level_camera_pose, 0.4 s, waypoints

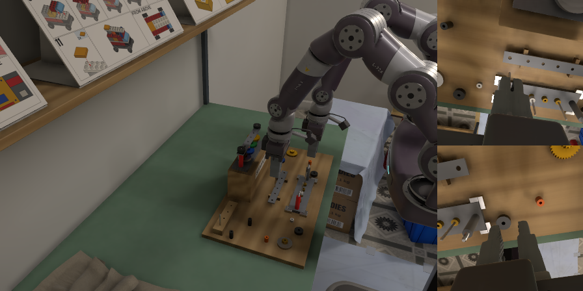R 320 684 1025, -1 100 -1, 39 1 92, 21. L 166 648 858, -1 100 0, 39 1 92, 2. Base. Camera 789, 0 54 84, 100 1 0
R580671506499600499539501592021 L542662465499600500539501592002 B500500500

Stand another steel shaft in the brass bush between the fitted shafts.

R582683518500600500539500592021 L562668475500600500539500592000
